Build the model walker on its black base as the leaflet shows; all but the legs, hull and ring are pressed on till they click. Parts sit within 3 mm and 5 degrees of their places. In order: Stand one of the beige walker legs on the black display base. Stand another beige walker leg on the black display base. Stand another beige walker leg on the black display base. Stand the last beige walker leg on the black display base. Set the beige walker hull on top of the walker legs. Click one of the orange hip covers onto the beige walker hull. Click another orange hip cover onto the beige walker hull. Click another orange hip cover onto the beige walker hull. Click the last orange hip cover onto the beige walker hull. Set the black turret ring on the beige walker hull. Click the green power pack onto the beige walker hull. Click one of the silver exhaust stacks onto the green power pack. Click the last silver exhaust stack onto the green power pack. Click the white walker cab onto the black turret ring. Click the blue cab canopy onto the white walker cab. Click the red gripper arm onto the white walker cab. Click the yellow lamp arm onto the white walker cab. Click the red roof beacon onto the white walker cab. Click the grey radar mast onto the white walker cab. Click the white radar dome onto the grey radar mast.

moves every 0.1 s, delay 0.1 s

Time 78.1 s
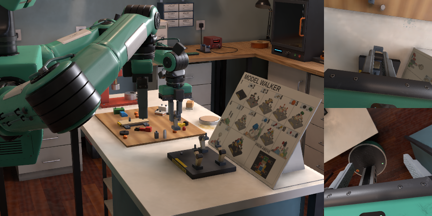C517 R487582520500600500507500400110e456550436 L513631643500600500594500534017e447559707

L505510456499497499500e527504472
L505511462e524504473
L504511470500499500500e519506478
L502512479500499500500
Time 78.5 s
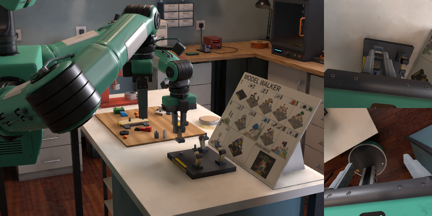C517 R487582520500600500507500400110e456551436 L515636626500600500593500537017e457560696

L501511488
L500509495
L499507498
L499505500
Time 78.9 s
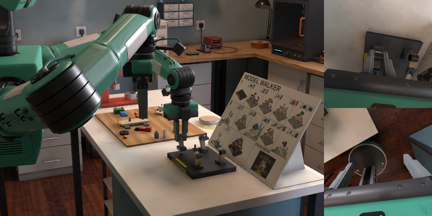C517 R487582520500600500507500400110e456551436 L516641622500600499593500538017e459563694

hold
L499500501
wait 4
L499499502
hold
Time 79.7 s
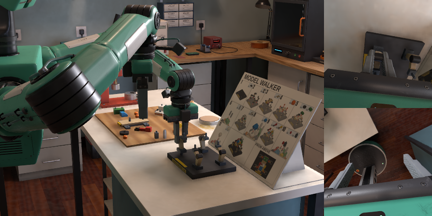C517 R487582520500600500507500400110e456551436 L516642622500600499593500538017e460563694

hold
hold
L499500501
L499502501
L499503500500499500500
